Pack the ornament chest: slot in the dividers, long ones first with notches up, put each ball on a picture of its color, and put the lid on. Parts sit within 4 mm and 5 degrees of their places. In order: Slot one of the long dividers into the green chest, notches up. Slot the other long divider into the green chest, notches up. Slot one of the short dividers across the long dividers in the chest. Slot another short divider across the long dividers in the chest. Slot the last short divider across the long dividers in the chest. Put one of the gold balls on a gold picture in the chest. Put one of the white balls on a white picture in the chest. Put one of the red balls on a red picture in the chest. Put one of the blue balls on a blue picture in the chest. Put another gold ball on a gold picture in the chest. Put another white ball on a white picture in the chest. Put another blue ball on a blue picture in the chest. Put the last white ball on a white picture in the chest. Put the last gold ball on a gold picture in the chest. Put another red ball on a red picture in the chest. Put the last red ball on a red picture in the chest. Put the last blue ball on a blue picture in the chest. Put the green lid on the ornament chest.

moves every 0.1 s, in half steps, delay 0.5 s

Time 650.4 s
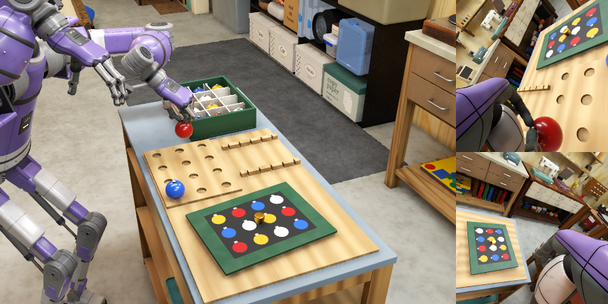C532 R436602474500600500596500471096t515488623i521606624m504606625r487607622e372609452 L472668568514597521409504541000t518465606i519444608m507456567r490459560e444630647

L534500607t501497498i501503498m500499498r500499498
L533500605
L534500607t500496498i500504498
L534500604t500495498m500500498r500500499
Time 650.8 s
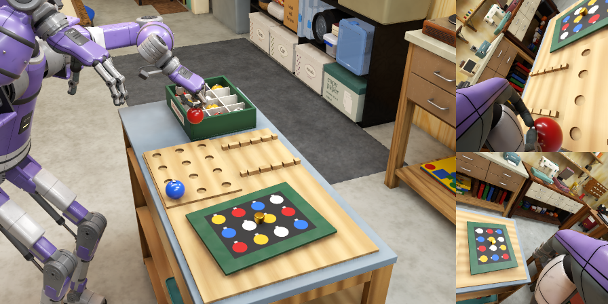C532 R436602474500600500596500471096t515488623i521606624m504606625r487607622e372609452 L479668591513597520409504541000t517465606i518444608m507456567r490459560e431630667

L534500607i501505497r500499498
L534500607t501495497
L533500605t501494497i501506497
L531500600m500499499
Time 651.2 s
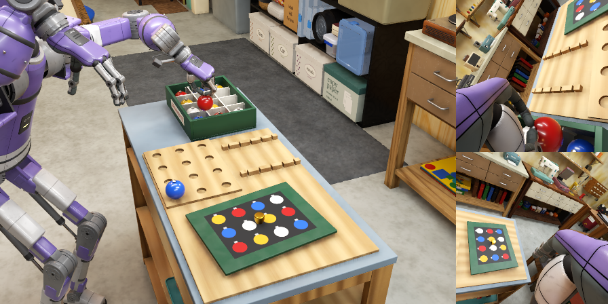C532 R436602474500600500596500471096t515488623i521606624m504606625r487607622e372609452 L486668613513597520409504541000t518465606i519444608m507455565r490458558e417629679

L529506589
L524512573
L515518549500500500500
L509522528
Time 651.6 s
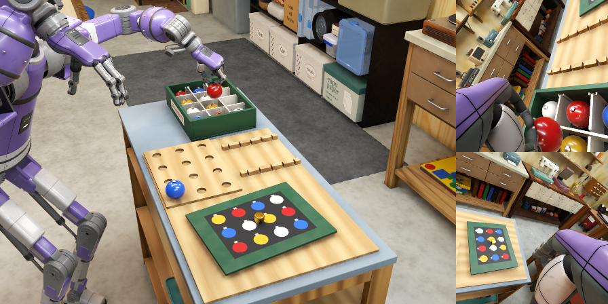C532 R436602474500600500596500471096t515488623i521606624m504606625r487607622e372609452 L493668635513597520409504541000t518465606i519444608m507456564r490457556e407627685

L503516511
L501506503
hold
hold
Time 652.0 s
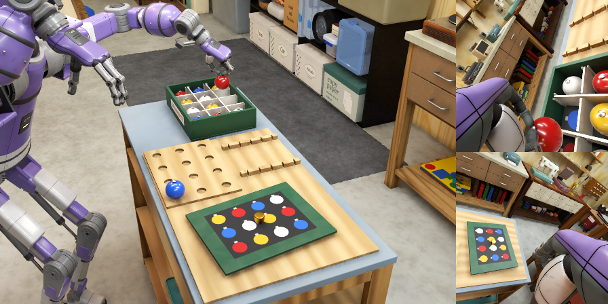C532 R436602474500600500596500471096t515488623i521606624m504606625r487607622e372609452 L499670653513597520409504541000t518465606i519444608m507455563r490457556e404627687

L500524500500498504500
L500550500499498506500
L500560500499500506500
L500556500
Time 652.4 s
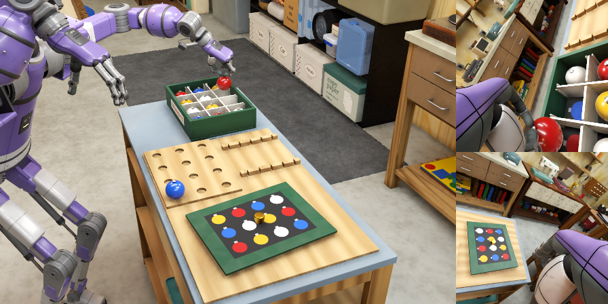C532 R436602474500600500596500471096t515488623i521606624m504606625r487607622e372609452 L499673655513597520409504541000t518465606i519444608m507455563r490457556e404627687

L500546500
L500536500
L500524500
L500514500
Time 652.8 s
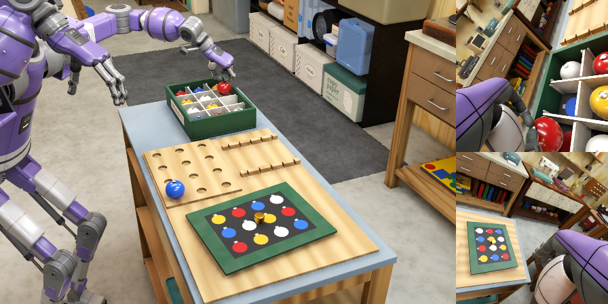C532 R437602474500600500596500471096t515488623i521606624m504606625r487607622e372609452 L499682655509598519409501540000t518465606i519444608m507455563r490457556e405628686

hold
hold
hold
L500502500500502500500t500497499i500503499
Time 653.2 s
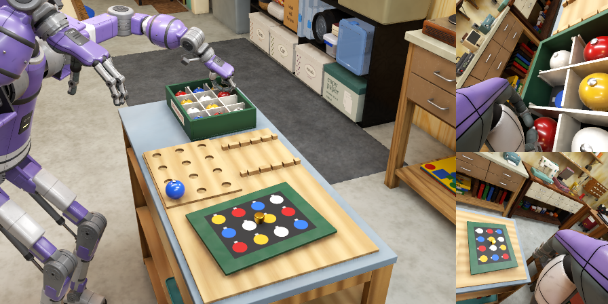C532 R436602474500600500596500471096t515488623i521606624m504606625r487607622e372609452 L499689655509598519408500540000t518465606i519444608m507455563r490457556e406629686

Lt500500501i500501500
L500500500500504500500t500501500i500499500
Lt500502500i500498500
L499498502502502501500t500503500i499497500
Lt500503500i499495500m500501503r500501503
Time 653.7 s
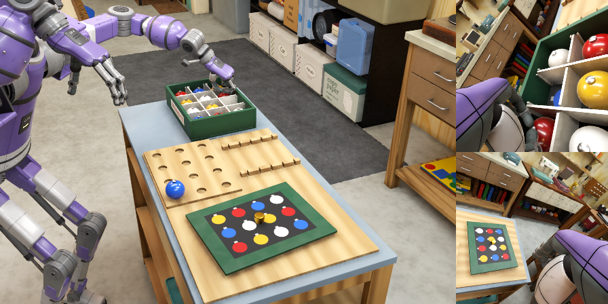C532 R436602474500600500596500471096t515488623i521606624m504606625r487607622e372609452 L499689655509598519409501541001t518465606i519444608m507455563r490457556e406629686

L500498500t500501500m500502507r500501505
Lm500502507r500501505
L501496498m500501507r500501505
L501476498m500500505r500501504
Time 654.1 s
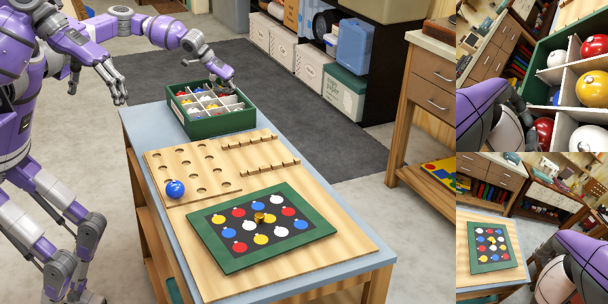C532 R436602474500600500596500471096t515488623i521606624m504606625r487607622e372609452 L499689655509598520410500543004t518467606i518442608m507455563r490457556e406629686

L499454495m500500502r500502504
L494440471m500499502
L486442441
L479462413
